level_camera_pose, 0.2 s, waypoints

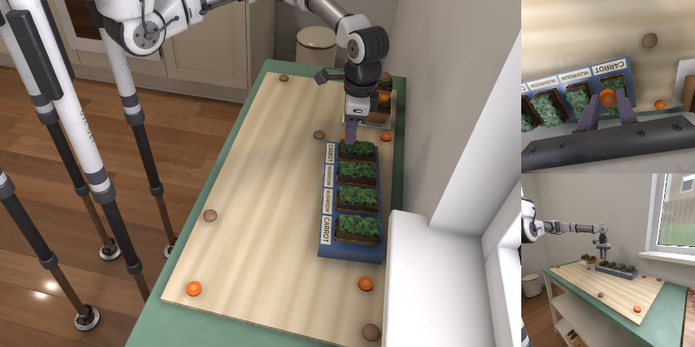R 208 620 742, 0 100 -1, 16 1 99, 28. Base. Camera 1545, 0 71 70, 100 0 0
R552655435500600499516501599028 B500500500

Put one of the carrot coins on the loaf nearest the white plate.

R554657438500600500517500599026 B500499500
